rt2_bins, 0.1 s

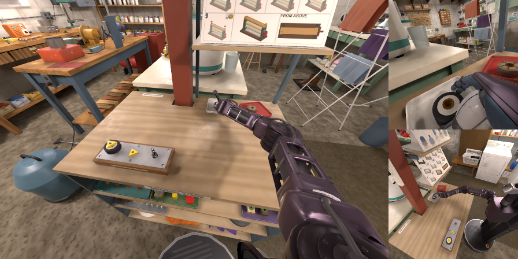R 726 -344 823, 75 18 -64, 23 -97 0, 71, tips 12 -2 104, 20 81 105, 5 82 105, -8 34 55, -18 33 50. Base. Head -15 44. Camera 130 -24 1264, 69 -19 -70, -27 -96 0

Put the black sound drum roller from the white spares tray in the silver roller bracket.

0 128 128 128 128 128 128 38 128 130 128 128 126 128 128 126 128 128 128 128 128 128 128 128 128 128 128 128
